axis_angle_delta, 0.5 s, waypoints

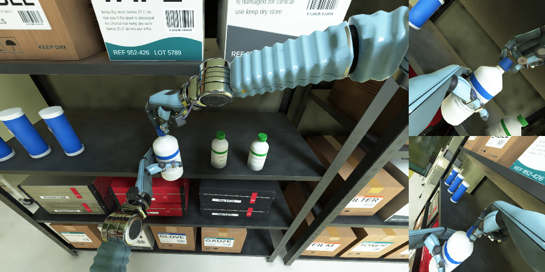R 520 179 219, 9 8 -99, 52 85 12, 6, tips 18 69 128, 16 114 127, 6 69 81, -9 63 72, -21 61 63. L 524 164 96, 58 -81 0, -81 -58 0, 80, tips 16 -39 129, 25 -135 128, 6 -136 127, -12 -137 123, -28 -138 106. Camera 122 10 493, 80 8 -60, 10 -99 0

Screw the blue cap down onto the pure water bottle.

right position: 0.0 0.0 -0.1; rotation: 0.00 -0.04 -1.00 20.9; gripper: 0.0; thumb: -0.1 0.9 -0.3; index: 0.1 -1.5 -0.1; middle: 0.1 -0.1 -0.5; ring: 0.0 0.0 -0.6; little: 0.1 0.0 -0.5
left position: -0.1 0.0 0.2; rotation: 0.98 -0.17 -0.12 0.2; gripper: 6.6; thumb: 0.1 -0.8 0.1; index: -0.1 0.9 0.0; middle: 0.0 0.4 0.0; ring: 0.1 0.2 0.0; little: 0.1 0.1 0.0
